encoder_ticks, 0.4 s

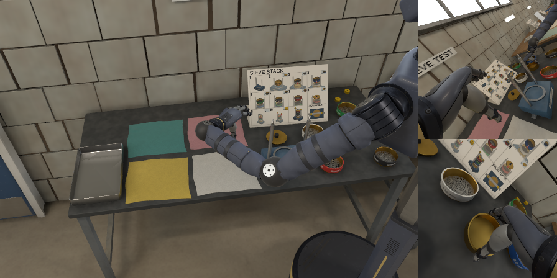R joints -28 13 -1 97 -18 -40 50, 314 -329 36, 0 0 -100, 87 -49 0, 96, tips 15 -13 123, 22 105 124, 3 102 125, -13 98 122, -27 97 106. L joints 38 36 -29 62 117 -84 -89, 552 205 331, 2 -57 -82, -3 82 -58, 96, tips 15 12 123, 21 -106 124, 4 -106 125, -13 -107 122, -28 -104 102. Torso joints 916. Base. Camera -143 1088 1324, 51 -51 -69, -73 -69 -3
1725,2200,2038,3153,1849,1595,2616,96,15,-13,123,22,105,124,3,102,125,-13,98,122,-27,97,106,2478,2460,1715,2758,3381,1097,1031,96,15,12,123,21,-106,124,4,-106,125,-13,-107,122,-28,-104,102,916,0,0,2048

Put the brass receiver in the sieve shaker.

1715,2204,2040,3184,1855,1576,2610,87,16,31,127,20,81,129,4,87,126,-12,94,123,-27,97,106,2479,2460,1715,2757,3381,1097,1031,96,15,12,123,21,-106,124,4,-106,125,-13,-107,122,-28,-104,102,916,0,0,2048
